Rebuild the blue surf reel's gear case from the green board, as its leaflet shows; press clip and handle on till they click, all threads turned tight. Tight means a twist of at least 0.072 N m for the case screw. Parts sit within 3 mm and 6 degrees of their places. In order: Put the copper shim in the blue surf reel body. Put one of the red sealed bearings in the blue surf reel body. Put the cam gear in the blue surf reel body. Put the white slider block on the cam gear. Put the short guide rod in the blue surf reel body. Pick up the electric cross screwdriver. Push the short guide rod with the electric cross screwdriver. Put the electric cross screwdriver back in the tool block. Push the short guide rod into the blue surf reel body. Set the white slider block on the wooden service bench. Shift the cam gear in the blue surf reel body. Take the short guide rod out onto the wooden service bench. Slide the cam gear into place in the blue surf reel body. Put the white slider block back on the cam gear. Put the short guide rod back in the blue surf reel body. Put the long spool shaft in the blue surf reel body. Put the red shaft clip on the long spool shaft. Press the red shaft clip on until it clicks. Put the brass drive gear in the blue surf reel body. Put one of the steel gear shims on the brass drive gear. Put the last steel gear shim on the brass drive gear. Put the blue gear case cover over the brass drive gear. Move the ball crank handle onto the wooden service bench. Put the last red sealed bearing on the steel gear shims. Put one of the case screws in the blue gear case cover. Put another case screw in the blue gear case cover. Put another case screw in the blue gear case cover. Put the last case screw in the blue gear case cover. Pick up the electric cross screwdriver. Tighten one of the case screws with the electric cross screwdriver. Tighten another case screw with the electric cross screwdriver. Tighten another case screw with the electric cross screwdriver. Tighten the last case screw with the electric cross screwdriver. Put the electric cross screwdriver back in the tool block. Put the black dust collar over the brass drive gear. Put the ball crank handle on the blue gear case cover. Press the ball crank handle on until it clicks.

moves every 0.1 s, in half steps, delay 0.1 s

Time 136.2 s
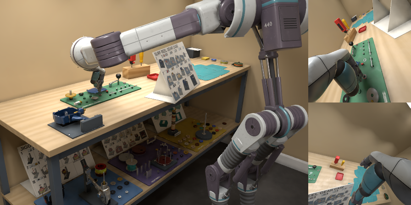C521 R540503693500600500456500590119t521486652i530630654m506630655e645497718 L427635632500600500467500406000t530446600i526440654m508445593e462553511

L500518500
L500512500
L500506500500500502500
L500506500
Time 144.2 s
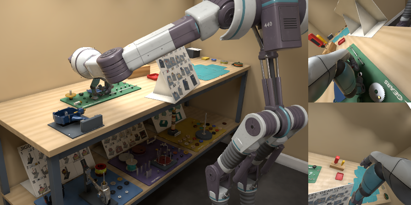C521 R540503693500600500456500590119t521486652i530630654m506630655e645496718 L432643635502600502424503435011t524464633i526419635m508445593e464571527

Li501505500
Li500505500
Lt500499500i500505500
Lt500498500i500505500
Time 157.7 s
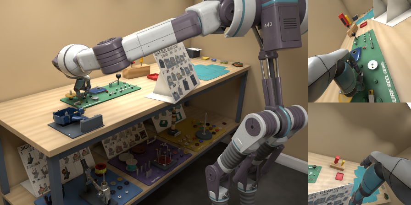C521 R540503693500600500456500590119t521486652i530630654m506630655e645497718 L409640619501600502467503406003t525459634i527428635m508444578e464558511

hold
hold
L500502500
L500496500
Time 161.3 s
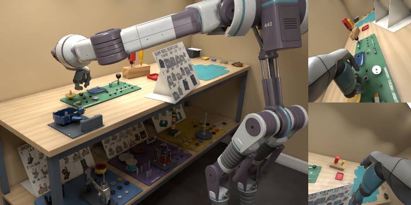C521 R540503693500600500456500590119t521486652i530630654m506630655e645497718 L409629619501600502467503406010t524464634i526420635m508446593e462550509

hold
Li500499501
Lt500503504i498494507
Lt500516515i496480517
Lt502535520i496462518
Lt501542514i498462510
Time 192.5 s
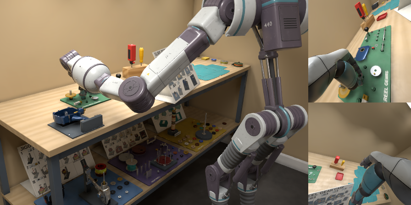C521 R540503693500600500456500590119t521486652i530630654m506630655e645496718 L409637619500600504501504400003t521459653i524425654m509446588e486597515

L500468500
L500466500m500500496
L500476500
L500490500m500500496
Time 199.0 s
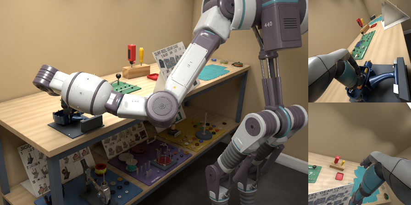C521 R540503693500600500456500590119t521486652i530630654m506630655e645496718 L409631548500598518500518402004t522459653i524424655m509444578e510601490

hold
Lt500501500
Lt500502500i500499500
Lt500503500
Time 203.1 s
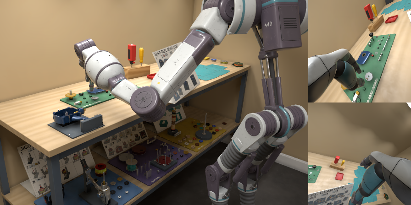C521 R540503693500600500456500590119t521486652i530630654m506630655e645496718 L422624614499600501525501403009t522463653i524421655m508446593e498604509

L503518514498498500500
L501510504500498500500
L500506500
hold
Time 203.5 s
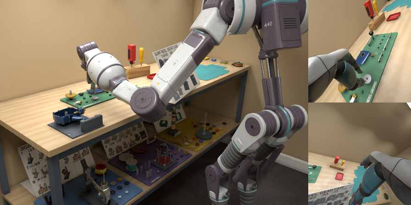C521 R540503693500600500456500590119t521486652i530630654m506630655e645496718 L423627616500600500526500404009t522463653i524421655m508446593e498605510

hold
L500500500
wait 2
L507524503498500498500
L511544504
L509544502
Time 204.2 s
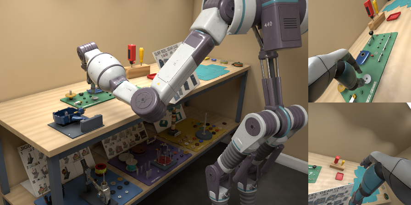C521 R540503693500600500456500590119t521486652i530630654m506630655e645496718 L423628616500600500526500404009t521463653i524421655m508446593e499606510

L502528502
L500516500
L500508500500498500500
L500502500
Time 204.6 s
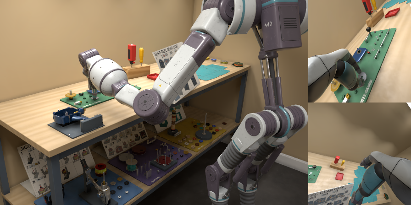C521 R540503693500600500456500590119t521486652i530630654m506630655e645496718 L424636616500600499526499404009t521463653i524421655m508446593e501608510

hold
Lt500498500i500502500
Lt500495500i500505500
Lt500495500
Lt500495500i501506500
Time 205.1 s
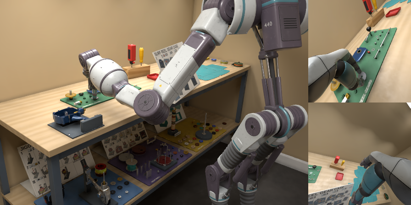C521 R540503693500600500456500590119t521486652i530630654m506630655e645496718 L424636616500600499527499404007t522461653i524423655m508446593e501608510

Lt500495500i500501500
Lt500495500
Lt500497499i501505499
Lt500494498i501509498m500500497
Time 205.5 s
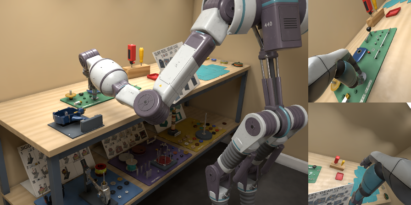C521 R540503693500600500456500590119t521486652i530630654m506630655e645496718 L424636616500600499527499404001t522457654i524425656m508446593e501608510

L500502500t501491496i502512496m500501496
L500498500
L500490500m500500496
L500478500m500500496
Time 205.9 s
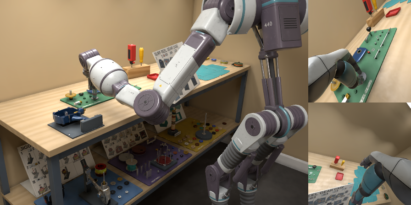C521 R540503693500600500456500590119t521486652i530630654m506630655e645496718 L424636616500600499527499404001t522457653i524425655m508446589e501608510

L500470500t500492498i501510497m500500496
L500466500t500494499i501507499m500500496e493496503
L500466500t500495499i501506499m500500496
L500476500m500499498
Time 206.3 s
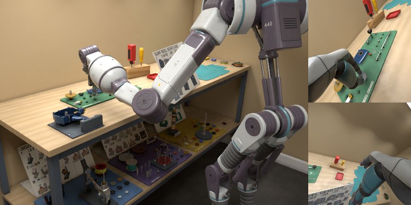C521 R540503693500600500456500590119t521486652i530630654m506630655e645496718 L424630616500600499527499404002t521458653i524426655m508446585e500606510

L500490500
hold
hold
L486478501
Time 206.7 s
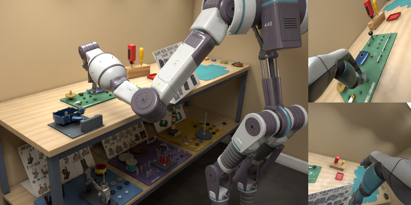C521 R540503693500600500456500590119t521486652i530630654m506630655e645496718 L424627616500600499527499404002t521458654i524426656m508445583e499606510

L473454499
L463442489502498500500i501506498m500500501
L461444477
L458446463500498500500
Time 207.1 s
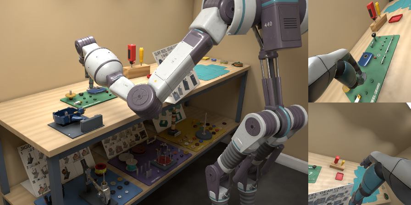C521 R540503693500600500456500590119t521486652i530630654m506630655e645496718 L419619615500600500528500404002t521458654i524426656m508445583e494602511

L458450451
L460458438500498500500
L460464430
L463472424
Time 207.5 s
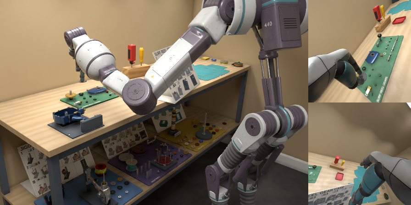C521 R540503693500600500456500590119t521486652i530630654m506630655e645496718 L410608605500600500529500404002t521459654i524426655m508445584e489596508

L466480417e504490477
L469486414500498500500
L473492412
L477498411t501493498i501507498m500500499
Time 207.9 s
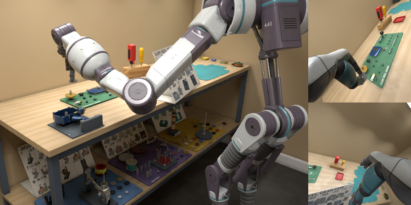C521 R540503693500600500456500590119t521486652i530630654m506630655e645497718 L403604588500600501529501404002t521459654i524426655m508445584e491594503

L480504408t501492498i501508498m500499497
L485512409t500491497i501509497
L489518412t500492498i501508498m500499497
L495524420498498500500t501491497i502509497
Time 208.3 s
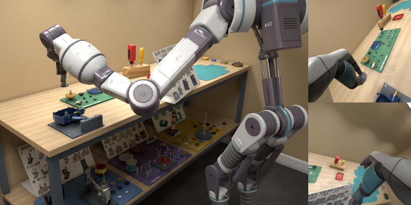C521 R540503693499600500456500590119t521486652i530630654m506630655e645497718 L399604568500600501530501405003t522459654i524426655m508444581e494594497

L500530425t500492498i501508498m500500498
L508538433t501491497i502509497
L513544440t501494498i501506498
L519552452i501505499m500501502
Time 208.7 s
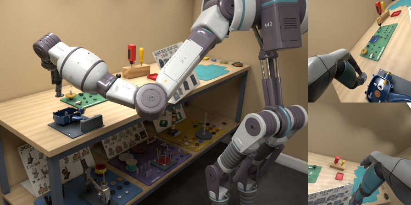C521 R540503693500600500456500590119t521486652i530630654m506630655e645497718 L399612550500600501531501405003t521459653i524427655m508444579e503597491

L523554463t500495499m500501503
L522542477i500505498m500501504
L514524489t500495499
L507512497
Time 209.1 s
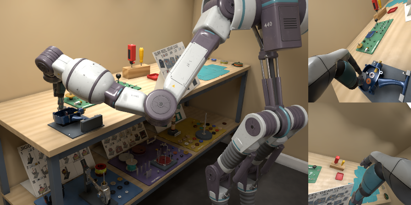C521 R540503693500600500456500590119t521486652i530630654m506630655e645497718 L403621543500600501531501405002t522459653i524427656m508445582e509600489

hold
hold
hold
hold
L502518502498498498500
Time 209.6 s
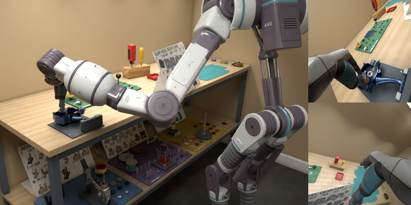C521 R540503693500600500456500590119t521486652i530630654m506630655e645496718 L404623543500600501531501405003t522459653i524426655m509445583e510601489

L504534501
L504536499498498500500
L502526500
L500518500
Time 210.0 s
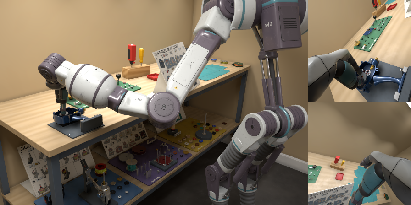C521 R540503693500600500456500590119t521486652i530630654m506630655e645497718 L405628543500600499532499405003t522459653i524426655m509445583e512602489

L500510500
L500504500
hold
Lt500493499i501506499
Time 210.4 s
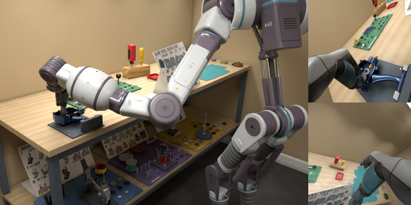C521 R540503693500600500456500590119t521486652i530630654m506630655e645496718 L405630543500600499532499405003t522459653i524426655m509445583e513603489

Lt500492498i501507498m500500499
Lt500491498i501508498m500499498
L500498500t501490497i502509497m500499497
L500494500t501489497i502510497m500499497
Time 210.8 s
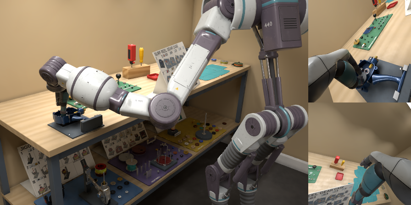C521 R540503693500600500456500590119t521486652i530630654m506630655e645497718 L405630543500600499532499405003t521459654i524426655m509445582e513603489

Lt501491497i502509497
L500496500t500494498i500506498
Lt500495499i500505499m500501501
Lm500501503
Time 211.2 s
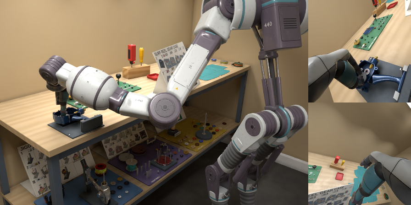C521 R540503693500600500456500590119t521486652i530630654m506630655e645497718 L405629543500600499532499405003t521459653i524426655m509444579e513602489

hold
Lm500500503
hold
L498502502502500500500
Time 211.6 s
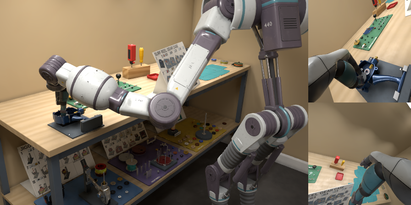C521 R540503693500600500456500590119t521486652i530630654m506630655e645496718 L405629543500600499532499405002t521458654i524426656m509445583e513602489

L496504503
L498506500
L500506500
hold
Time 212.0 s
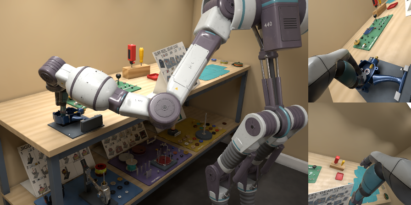C521 R540503693500600500456500590119t521486652i530630654m506630655e645496718 L404630543500600500532500405002t521458654i524426656m509445583e512603490

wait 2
Lm500500501
Lt500499499i500501499m500500503
Lt500502499i500497499m500498505
Lt500503500i499496500m500500508
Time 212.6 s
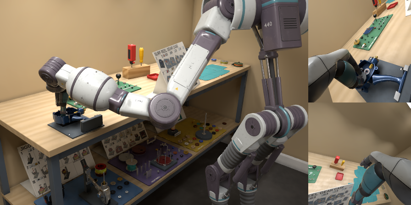C521 R540503693500600500456500590119t521486652i530630654m506630655e645496718 L404631543500600500532500405003t521458653i524426655m509445585e513603490

Lt500503500
Li500498500
L500498500m500501502
L500492500
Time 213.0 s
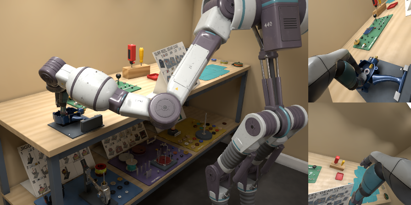C521 R540503693500600500456500590119t521486652i530630654m506630655e645496718 L404631543500600500532500405007t521461653i523423655m509445592e513603490

L500482500e495500505
L500470500
L498462500
L500456500
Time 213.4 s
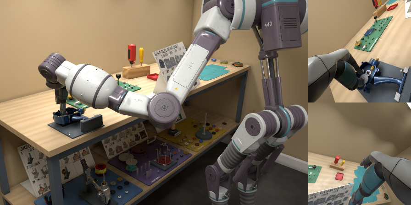C521 R540503693500600500456500590119t521486652i530630654m506630655e645496718 L404626543500600500532500405007t521461653i524422655m509446593e512602490

L500464500
L500480500
hold
hold
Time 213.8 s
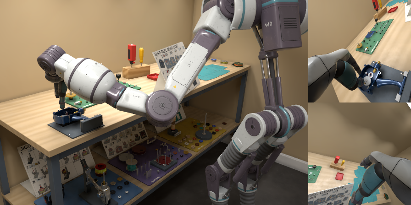C521 R540503693500600500456500590119t521486652i530630654m506630655e645496718 L404620543500600500532500405007t521461653i524422655m509446593e510600489

hold
L533496500t500504500i499496500
L567492499
L592492503500498500500t500504500
L600490509502494500500
